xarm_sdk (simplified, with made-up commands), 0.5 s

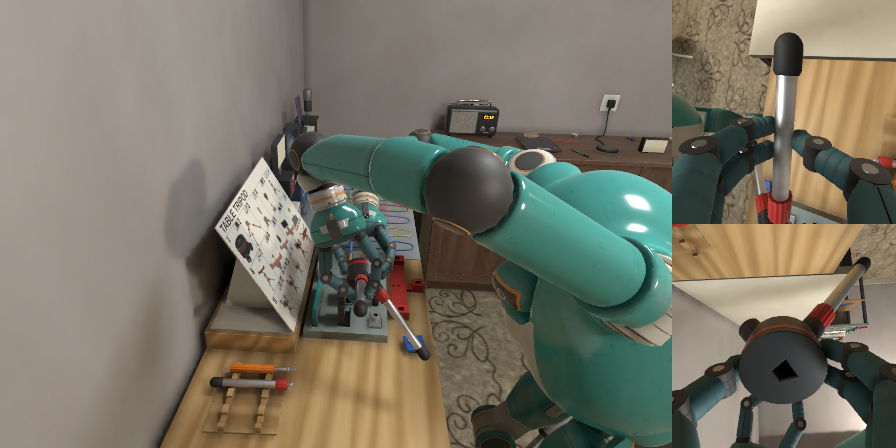R 448 7 254, -3 90 -43, -100 -3 1, 56, tips 0 -39 145, 12 35 146, -12 34 146. L 454 151 305, -36 33 -87, 93 11 -35, 9, tips 0 13 145, 12 -13 146, -12 -13 146. Base. Camera 453 751 747, 6 -88 -47, -100 -8 1
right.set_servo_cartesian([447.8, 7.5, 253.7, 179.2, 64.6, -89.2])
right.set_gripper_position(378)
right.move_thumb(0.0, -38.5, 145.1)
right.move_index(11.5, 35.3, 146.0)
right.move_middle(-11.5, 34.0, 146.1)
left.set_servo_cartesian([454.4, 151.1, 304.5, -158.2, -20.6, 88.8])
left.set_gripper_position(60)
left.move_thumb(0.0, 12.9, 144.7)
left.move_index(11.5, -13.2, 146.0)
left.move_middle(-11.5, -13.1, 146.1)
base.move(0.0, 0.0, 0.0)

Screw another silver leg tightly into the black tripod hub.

right.set_servo_cartesian([447.6, 7.3, 254.4, 179.2, 64.7, -89.2])
right.set_gripper_position(278)
right.move_thumb(0.0, -0.2, 132.4)
right.move_index(11.5, 4.2, 136.4)
right.move_middle(-11.5, 3.2, 136.4)
left.set_servo_cartesian([453.9, 139.0, 300.7, -161.8, -20.7, 89.3])
left.set_gripper_position(0)
left.move_thumb(0.0, -17.5, 127.4)
left.move_index(11.5, 15.0, 130.7)
left.move_middle(-11.5, 15.0, 130.7)
base.move(0.0, -0.1, 0.0)
